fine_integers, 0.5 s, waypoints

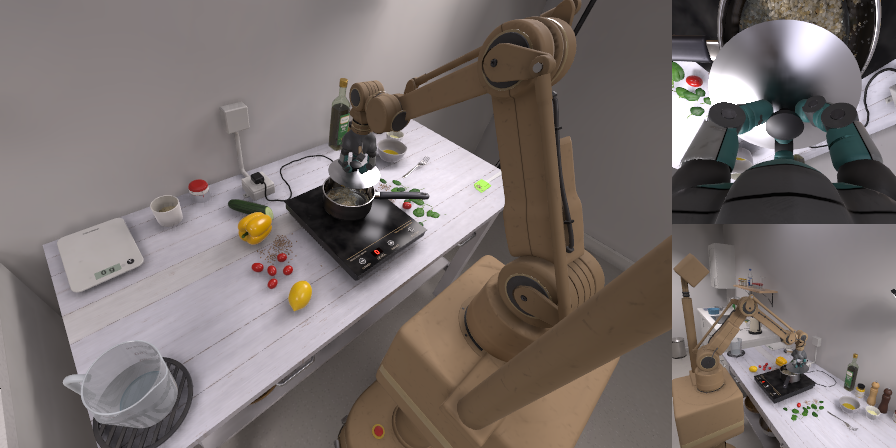R 606 -98 189, -2 1 -100, 95 32 -1, 27, tips 0 -24 118, 21 12 119, -21 12 118. Camera 56 505 755, 49 -49 -72, -63 -77 9
60621,-9771,18932,-18143,-25375,-1,2741,0,-2360,11837,2106,1216,11872,-2112,1220,11840

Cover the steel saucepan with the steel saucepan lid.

57808,-5673,17385,-18108,-25337,-5,1246,0,-1297,11254,720,324,10880,-841,436,10954
